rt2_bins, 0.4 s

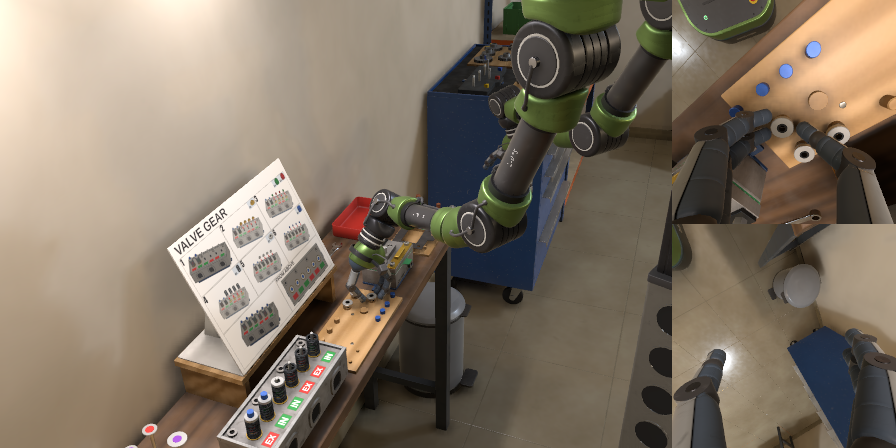R 559 -414 959, 27 -10 -96, 96 -1 27, 126, tips 0 -75 146, 12 74 147, -12 74 147. L 560 188 871, -2 -2 -100, 37 93 -3, 27, tips 0 22 145, 12 -21 147, -12 -21 147. Base. Camera -413 1164 1867, 64 -58 -50, -70 -71 -8

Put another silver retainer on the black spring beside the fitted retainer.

0 128 128 128 128 128 128 0 128 128 128 128 128 128 128 128 128 128 128 128 128 128 128 204 128 127 128 128 130 128 128 130 128 128 128 128
